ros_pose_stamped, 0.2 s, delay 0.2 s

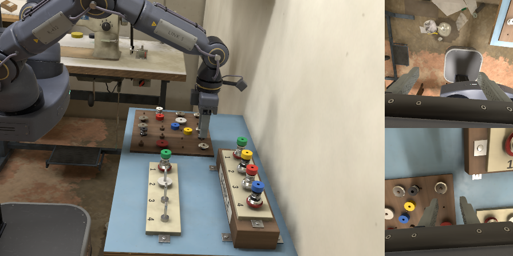R 601 -276 933, 0 0 -100, -3 -100 0, 40. L 356 206 1123, 0 0 -100, 0 -100 0, 110. Base. Camera 430 -1270 1451, 13 88 -46, 99 -9 11
right_pose: {position: {x: 0.6008, y: -0.2755, z: 0.9329}, orientation: {x: -1.000, y: 0.013, z: 0.001, w: 0.001}}
right_gripper: {position: 0.0398}
left_pose: {position: {x: 0.3559, y: 0.2065, z: 1.1235}, orientation: {x: -1.000, y: 0.000, z: 0.001, w: 0.001}}
left_gripper: {position: 0.1100}
base: {forward: 0.0000, left: 0.0000, turn_left: 0.000}

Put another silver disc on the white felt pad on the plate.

right_pose: {position: {x: 0.6126, y: -0.2576, z: 0.8970}, orientation: {x: -1.000, y: 0.013, z: 0.000, w: 0.002}}
left_pose: {position: {x: 0.3560, y: 0.2067, z: 1.1234}, orientation: {x: -1.000, y: 0.000, z: 0.001, w: 0.000}}
